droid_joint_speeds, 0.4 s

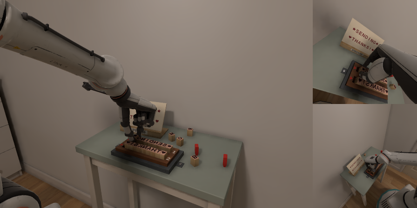R joints -23 -15 133 -18 31 8, 482 183 875, -1 0 -100, 97 26 -1, 6, tips 21 48 177, 22 86 178, 9 64 89, -15 61 80, -31 59 73. Torso joints 352. Base. Camera 115 -397 1238, 60 73 -33, 77 -64 -3

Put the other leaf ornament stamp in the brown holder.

[0.00, 0.01, 0.01, 0.00, -0.02, 0.00, 1.00, -0.004, -0.011, 0.002, 0.000, 0.011, 0.003, 0.000, 0.000, 0.000, 0.000, 0.000, 0.000, 0.000, 0.000, 0.000, 0.000, 0.000, 0.000, 0.000]
